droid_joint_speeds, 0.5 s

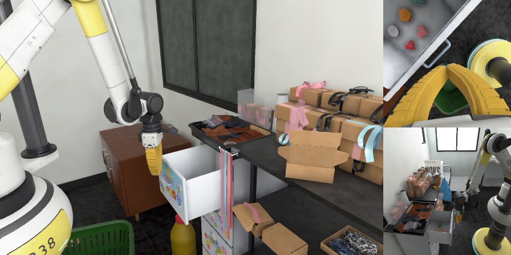R joints -66 48 166 0 90 57, 222 422 152, 0 0 -100, 15 -99 0, 0. Torso joints 129. Camera 592 -315 606, -28 90 -33, 96 28 -5

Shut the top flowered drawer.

[0.03, 0.03, -0.07, -0.01, -0.02, -0.06, 1.00, 0.000]
